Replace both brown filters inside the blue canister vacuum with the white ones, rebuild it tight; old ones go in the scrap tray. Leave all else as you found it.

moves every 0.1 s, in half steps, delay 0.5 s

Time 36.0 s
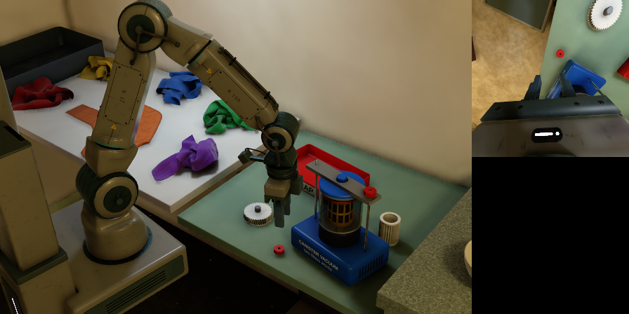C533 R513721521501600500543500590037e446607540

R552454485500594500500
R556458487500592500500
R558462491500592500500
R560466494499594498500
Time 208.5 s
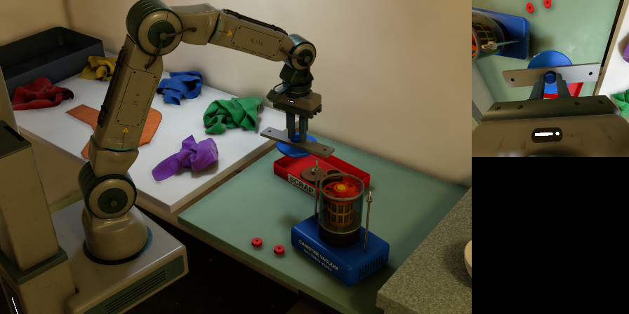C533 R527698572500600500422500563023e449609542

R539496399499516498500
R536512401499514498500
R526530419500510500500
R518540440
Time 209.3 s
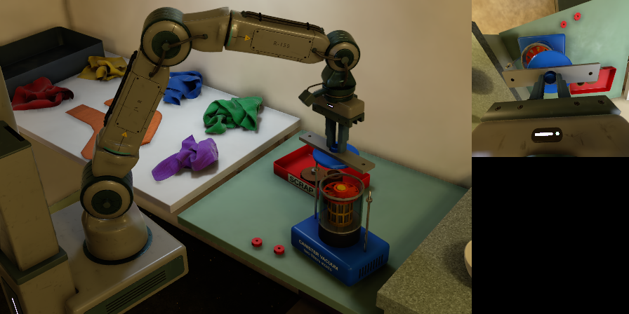C533 R546685534500600500439500579023e456611533

R497500502
R497500502
hold
hold
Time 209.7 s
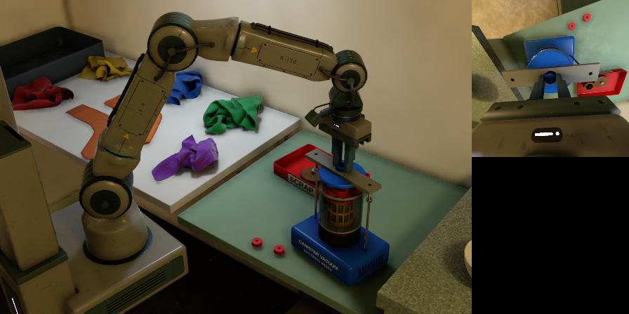C533 R547693528500600501439499579023e460613530

hold
R501502502
R502504503
R501508502
R499510503
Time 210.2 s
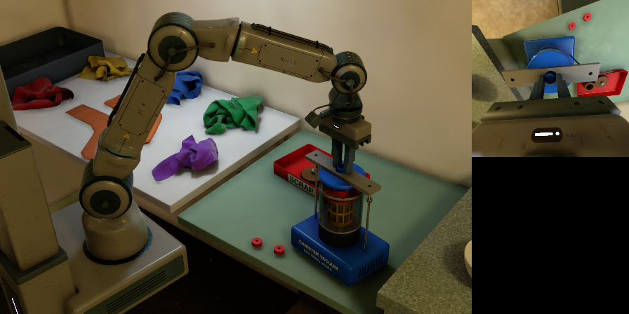C533 R547693528500600501439499579023e460613531

R497512502
R497512502
R494512501
R494512501
R496512500
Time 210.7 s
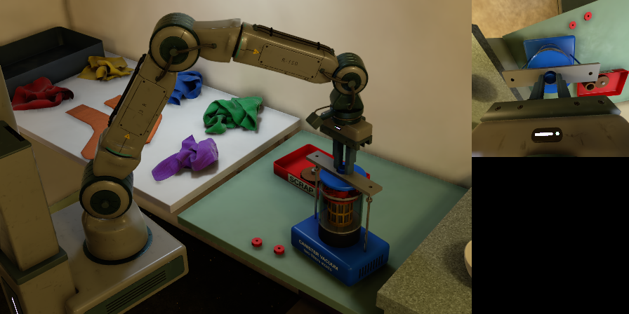C533 R548694528500600501439499579023e461613531

R498510501
R498512501
R498512501
R498512501
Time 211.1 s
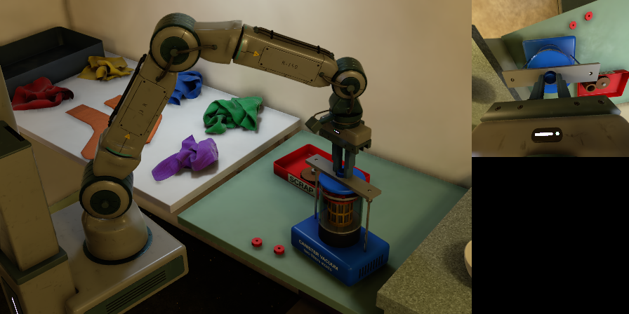C533 R547696528500600501439499579023e461613531

hold
R497504502
hold
hold
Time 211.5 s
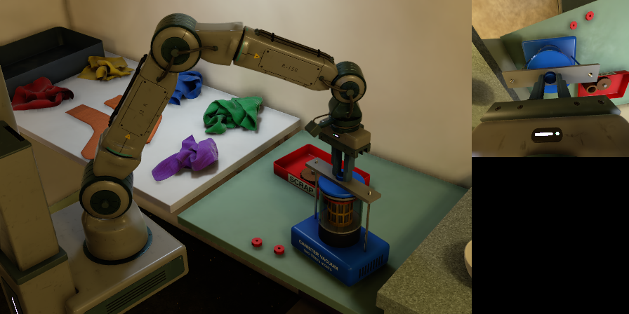C533 R547699528500600500439499579023e462614531

R498500501
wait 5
R498502504500500500516
hold
hold
hold
hold
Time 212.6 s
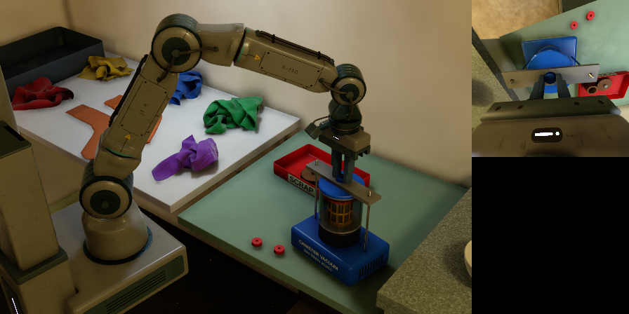C533 R547700528500600500439499579023e462614531

hold
R498496501
R498490501
R498482501
R497480502
R483476503499498498500
R464474503499494498500
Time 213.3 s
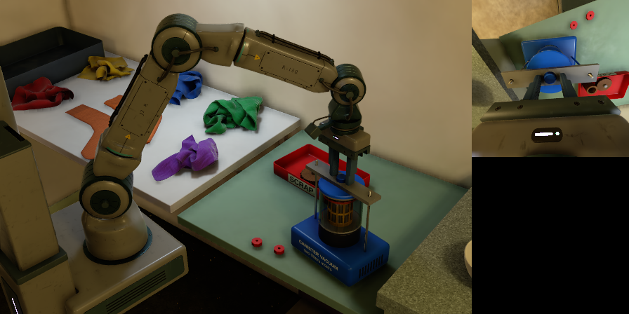C533 R547700528500600501439499579039e462614531

R436476506500478500500
R412486509498458501500
R399510515498442501500
R396534518500434500500
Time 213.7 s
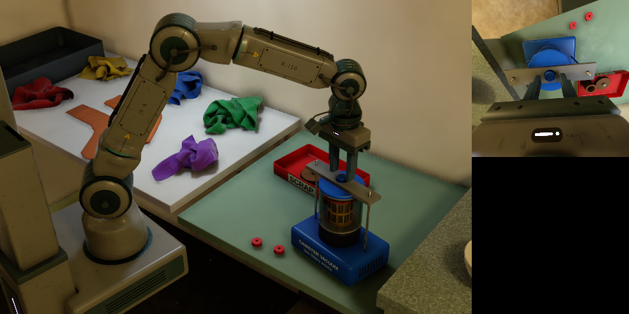C533 R547696528500600501439499579039e461613531

R405560520500430500500
R416576520500430500500
R426588521498428501500
R435594521498428501500
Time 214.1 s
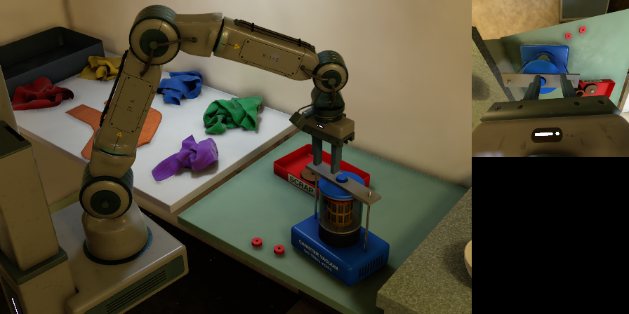C533 R536692529500600500428500569039e449608530

R444600520498428501500
R451604520500430500500
R459608520501430502500
R464608517500432500500
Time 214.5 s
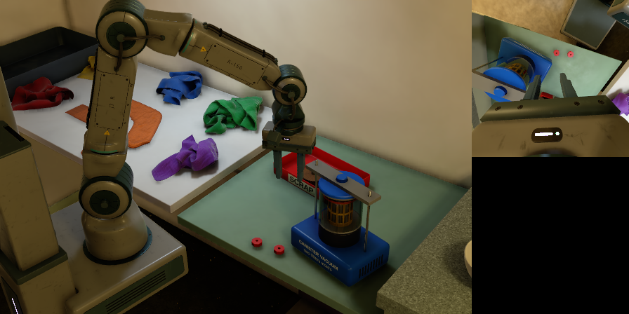C533 R516702532501600500404501527039e436603528

R470602516500446500500
R478592513500464500500
R487572510500482500500
R494548506
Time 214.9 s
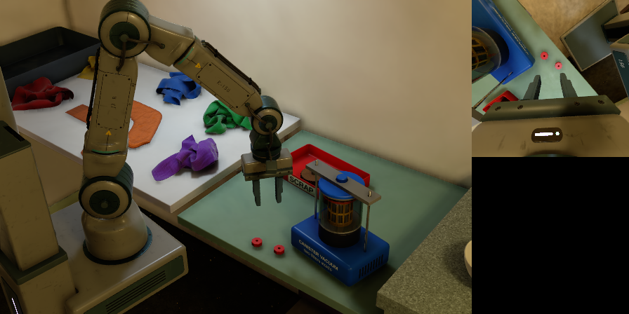C533 R504723536500600500403500476039e439604529

R497524502
R498508501
hold
hold
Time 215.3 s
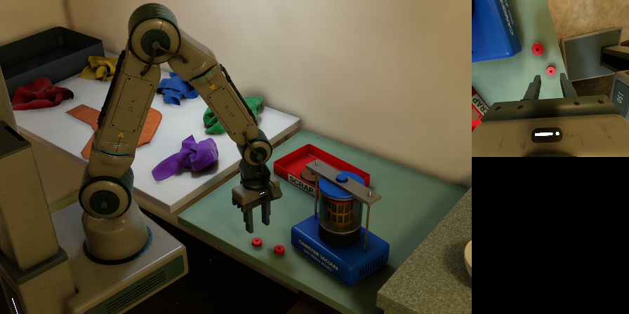C533 R498743539500600500419500441039e453609531

hold
R499516503
R499530503
R499534503
